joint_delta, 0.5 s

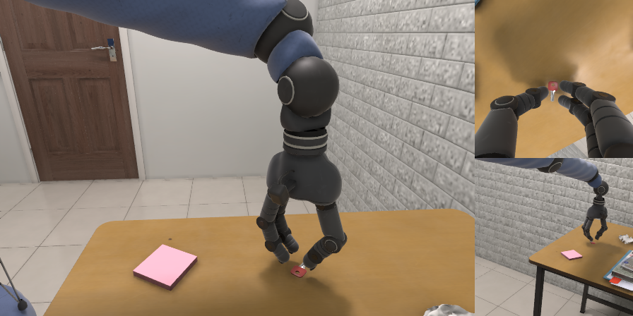R joints 85 8 -140 16 -62 45 -25, 1080 -364 41, 3 0 -100, -74 68 -2, 18, tips 0 -21 177, 15 19 178, -15 19 178. Torso joints 694. Camera 956 -762 370, 6 92 -38, 100 -6 0

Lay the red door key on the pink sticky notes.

R508511496537525489530499t500500500i500500500m500500500
